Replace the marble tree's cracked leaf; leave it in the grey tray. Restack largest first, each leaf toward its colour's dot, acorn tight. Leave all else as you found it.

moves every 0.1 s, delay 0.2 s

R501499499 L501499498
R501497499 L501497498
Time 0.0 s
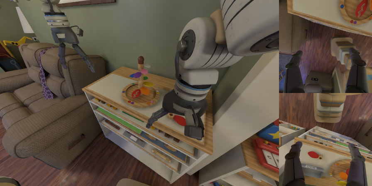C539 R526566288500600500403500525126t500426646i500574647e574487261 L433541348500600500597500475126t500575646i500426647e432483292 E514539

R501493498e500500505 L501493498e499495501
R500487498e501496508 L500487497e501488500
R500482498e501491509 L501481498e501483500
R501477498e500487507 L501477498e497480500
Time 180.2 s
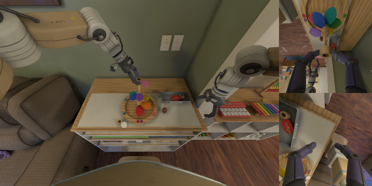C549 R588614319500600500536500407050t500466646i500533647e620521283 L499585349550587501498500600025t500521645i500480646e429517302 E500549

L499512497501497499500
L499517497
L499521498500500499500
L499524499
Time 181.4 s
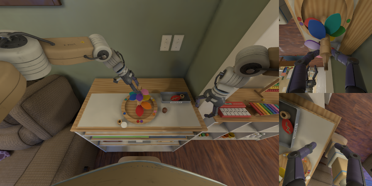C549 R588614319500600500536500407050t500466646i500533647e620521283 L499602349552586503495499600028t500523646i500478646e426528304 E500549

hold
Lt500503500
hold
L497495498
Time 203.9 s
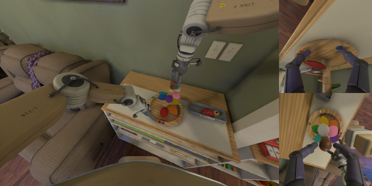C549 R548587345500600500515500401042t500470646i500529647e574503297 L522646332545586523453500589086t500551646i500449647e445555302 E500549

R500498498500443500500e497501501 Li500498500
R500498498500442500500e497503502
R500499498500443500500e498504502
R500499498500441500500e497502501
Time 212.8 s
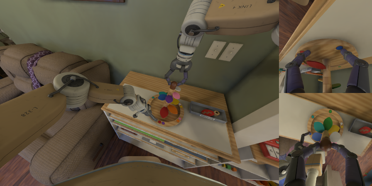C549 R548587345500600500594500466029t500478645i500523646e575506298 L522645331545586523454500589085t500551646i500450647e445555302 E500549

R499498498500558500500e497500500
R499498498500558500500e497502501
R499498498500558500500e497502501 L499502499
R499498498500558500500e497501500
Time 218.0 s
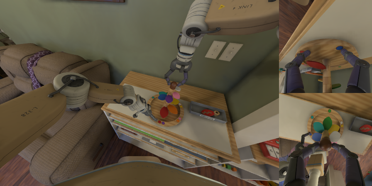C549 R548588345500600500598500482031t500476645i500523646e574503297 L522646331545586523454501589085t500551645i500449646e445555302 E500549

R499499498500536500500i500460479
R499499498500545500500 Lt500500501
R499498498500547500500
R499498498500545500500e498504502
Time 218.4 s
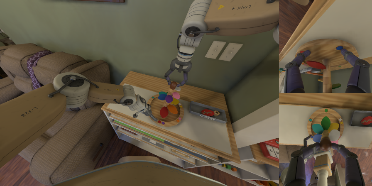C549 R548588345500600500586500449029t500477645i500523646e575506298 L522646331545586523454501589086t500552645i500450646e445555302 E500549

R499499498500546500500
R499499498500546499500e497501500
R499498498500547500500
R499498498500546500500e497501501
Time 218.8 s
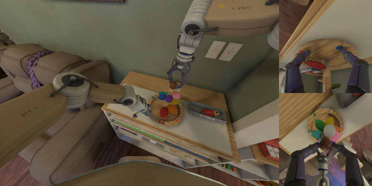C549 R548588345500600500535500406029t500477645i500523646e575507298 L522645332545586523453500589085t500551646i500449646e445555302 E500549

R499499498500545500500 Li500500501
R499499498500545500500e497500500
R499499498500545500500
R499498498500543500500e496499500
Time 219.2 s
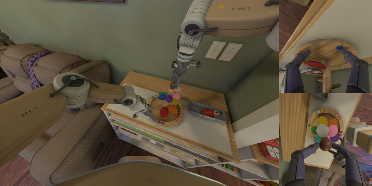C549 R548588345500600500469500405029t500477645i500523646e576507299 L522646331545586523453500589085t500551646i500449647e445555302 E500549

R499498498500539500500
R499499498500534500500e496500500 Li500500499
R499499498500530500500 Li500500499
R499498498500528500500
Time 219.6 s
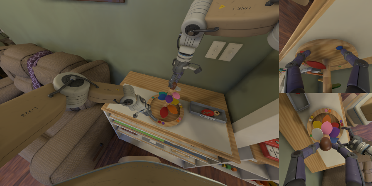C549 R548588345500600500421500439029t500477645i500523646e576507298 L522646331545586523454501589085t500551646i500450647e445555302 E500549

R499498498500525500500e497500501 Lt500499500i500500501
R499499498500523500500 Li500500501
R499499498500520500500
R499498498500517500500
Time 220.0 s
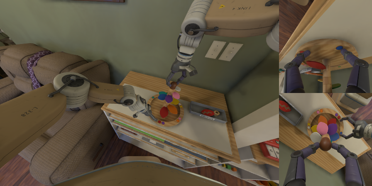C549 R548588345500600500403500475029t500477645i500523646e576507298 L522646331545586524453500588086t500551646i500449646e445555302 E500549

R499498498500515500500e496500500
R499499498500514500500
R499498498500514500500 Li500501501
R499498498500515500500
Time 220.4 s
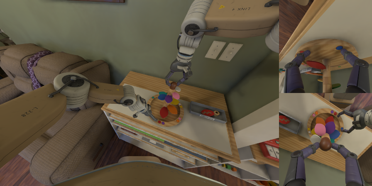C549 R548588345500600500400500499029t500477645i500523646e576507298 L522646331545586523454500589085t500551646i500449646e445555302 E500549

R499499498500515500500e496501501
R499499498500514500500
R499498498500514500500e495498499
R499498498500514500500
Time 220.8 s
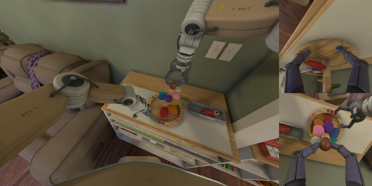C549 R548588345500600500402500520029t500477645i500523646e576507299 L522646331545586523454500589085t500551646i500449647e445555302 E500549

R499498498500514499500 Lt500499500
R499499498500515500500
R499499498501515500500
R499498498501515500500e497498500
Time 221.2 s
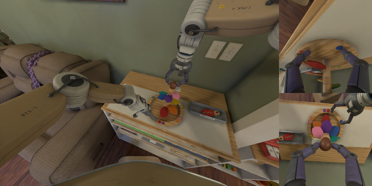C549 R548588345500600500408500540029t500477645i500522646e575507298 L522645331545586523454500589085t500551646i500449647e445555302 E500549

R499498498500514500500
R499499498500510500500
R499498498500507500500
R499498498500506500500
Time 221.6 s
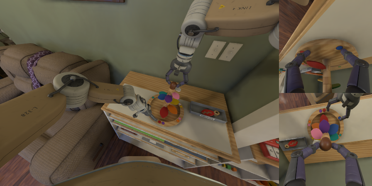C549 R548588345500600500418500557029t500477645i500523646e576506298 L522645331545586523454501589085t500551646i500449647e445555302 E500549

R499499498500506500500
R499498498500506500500
R499498498500505500500
R499499498500505500500
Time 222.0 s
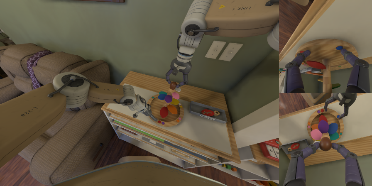C549 R548588345500600500423500564029t500477645i500523646e576507298 L522645331545586523454501589085t500551646i500449647e445555302 E500549

R499498498500506500500
R499498498500506500500
R499499498500506500500
R499498498500506500500
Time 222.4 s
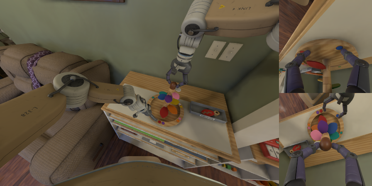C549 R548588345500600500427500569029t500477645i500523646e576507299 L522645331545586523454501589085t500551646i500449647e445555302 E500549

R499498498500506500500e495498500
R498499498500505500500
R498498498500505500500
R499498498500506500500
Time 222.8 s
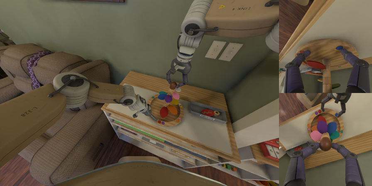C549 R548588345500600500432500573029t500477645i500523646e575507298 L522646331545586523454501589085t500551646i500449647e445555302 E500549

R499499498500506500500
R499499498500506499500 Lt500498500
R498498498500507500500
R498498498500510500500
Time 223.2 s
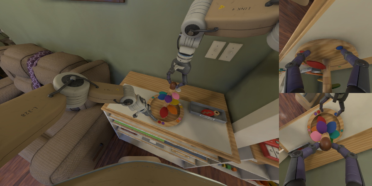C549 R548588345500600500437500578029t500477645i500523645e575507299 L522646331545586523454501589085t500551646i500449647e445555302 E500549

R498499498500513500500e496501500
R498499498500515500500
R497498498500514500500e496498499
R498499499501510500500 Li500501500
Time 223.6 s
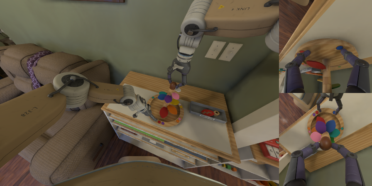C549 R548588345500600500449500586029t500477645i500522645e575507298 L522645331545586523454501589085t500551646i500449647e445555302 E500549

hold
R499499498500500500500 L499499499500500500500
Li500501501
hold
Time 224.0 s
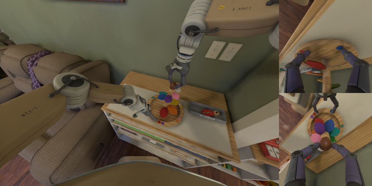C549 R548588345500600500458500591029t500477645i500522645e575506298 L522646332545586523454501589085t500551646i500450646e445555302 E500549

hold
hold
Rt500525489i500463482 L499497499t500502501i500497500
R499498499t500512496i500482494 L499496499t500503501i500496500
Rt500499500i500500501 L496493497t500503500
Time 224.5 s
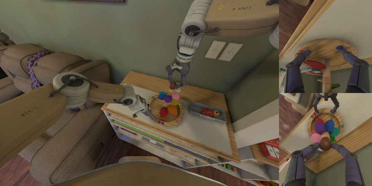C549 R548588345500600500456500590029t500477645i500522645e575506298 L522645331545586522454501589084t500550646i500450647e445555302 E500549

R499496498t500498500i500502500 L492489495
R499489498t500496500i500504500 L484479492
R500481497t500487500i500514499 L478469488
R503474493t500481500i500519500 L472460485
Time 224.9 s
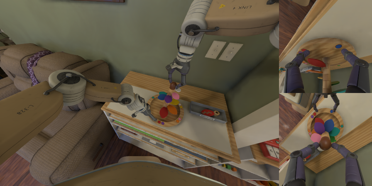C549 R548587345500600500457500590035t500474645i500525646e575505297 L519641330545586523454501589090t500553646i500447647e440551303 E500549

R508471486t500486500i500515500e505479488 L469455483
R518477475t500494500e522477483 L469455483
R527485465t500499501 L471457484e469467498
R534491459e546487477 L478466488e476472497
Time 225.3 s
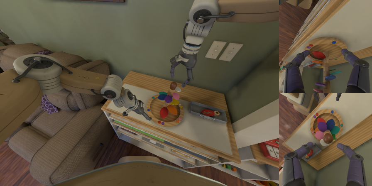C549 R552576340500600501457500590068t500457645i500542646e581497292 L507623323545586523454500589090t500553646i500447647e426539305 E500549

R534494459e542488475 L486477492
R526496467 L493488495
R516497478 L497496498
R507498489
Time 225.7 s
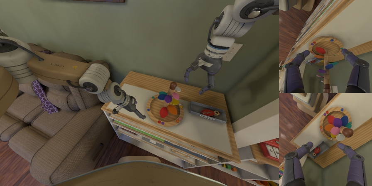C549 R565574325500600501457499590069t500457646i500542646e599492282 L500613320545586523454500589090t500553646i500447647e418530304 E500549

hold
R499499498
hold
hold
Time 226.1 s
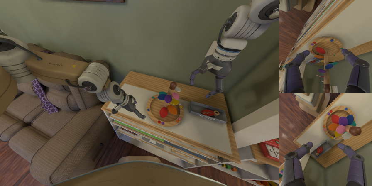C549 R567573322500600500457500590069t500457646i500542646e602492280 L500613320545586523454501589090t500553646i500447647e418530304 E500549

hold
hold
Ri500501501 L500499499
hold
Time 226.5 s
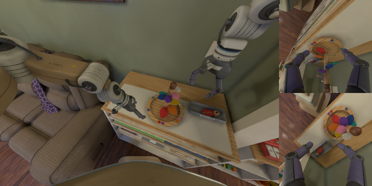C549 R567573322500600500457500590069t500457646i500542646e601492280 L500613320545586523454501589090t500553646i500447647e418530304 E500549

hold
hold
hold
hold
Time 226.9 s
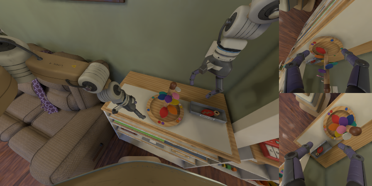C549 R567573322500600500457500590070t500457646i500543647e601492280 L500613320545586523454501589090t500553646i500447647e418530304 E500549

done
